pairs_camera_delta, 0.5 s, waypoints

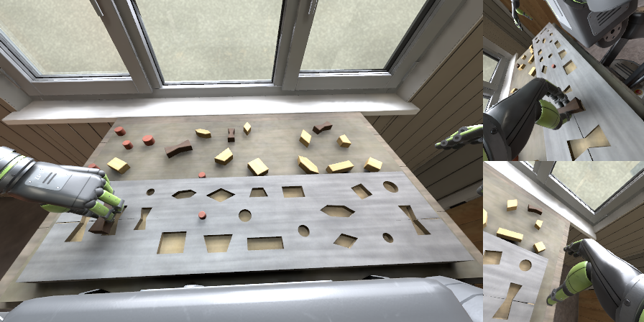R 459 8 333, 0 62 78, 12 -78 62, 96, tips 15 -12 123, 21 106 124, 4 106 125, -13 107 122, -28 104 102. L -290 113 342, 0 62 78, -100 3 -2, 10, tips 15 -33 124, 23 -58 126, 5 -59 125, -10 -43 56, -22 -42 51. Base. Head -2 51. Camera 426, 0 -63 -78

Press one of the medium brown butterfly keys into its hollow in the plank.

R: rotation rx=-0.1 ry=-0.1 rz=+0.0 | L: position x=+1 y=+3 z=+6 rotation rx=+0.0 ry=-0.7 rz=-4.0 grip=-10 thumb thumb_x=+2 thumb_y=-25 thumb_z=-10 index index_x=-2 index_y=+14 index_z=-5 middle middle_x=+0 middle_y=+11 middle_z=-5 ring ring_x=+0 ring_y=+1 ring_z=+0 little little_x=+1 little_y=+1 little_z=+0
